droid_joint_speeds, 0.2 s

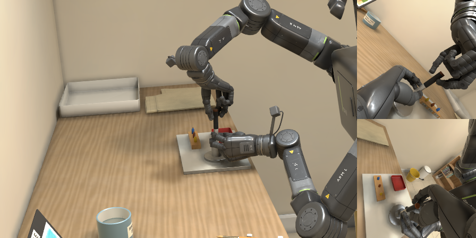R joints 131 9 -123 77 -47 111 8, 470 -119 153, 0 0 -100, -70 -71 -1, 20, tips 15 29 125, 24 65 126, 6 64 125, -10 40 66, -21 39 60. L joints 43 13 -74 118 -38 -71 152, 467 -115 82, 55 -83 -9, -83 -55 0, 6, tips 16 -35 124, 25 -56 126, 7 -57 125, -10 -43 56, -22 -42 51. Torso joints 183. Base. Camera 558 1551 741, 1 -94 -34, -100 1 -6

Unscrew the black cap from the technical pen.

[-0.09, 0.13, -0.09, -0.31, 0.64, -0.11, 1.12, 0.85, -0.001, 0.025, 0.000, 0.000, -0.030, 0.000, 0.000, -0.020, 0.005, 0.000, 0.000, 0.000, 0.000, 0.000, 0.000, 0.00, 0.00, 0.00, 0.00, 0.00, 0.00, 0.00, 1.00, 0.000, 0.000, 0.000, 0.000, 0.000, 0.000, 0.000, 0.000, 0.000, 0.000, 0.000, 0.000, 0.000, 0.000, 0.000, 0.000, 0.000, 0.000, 0.00]
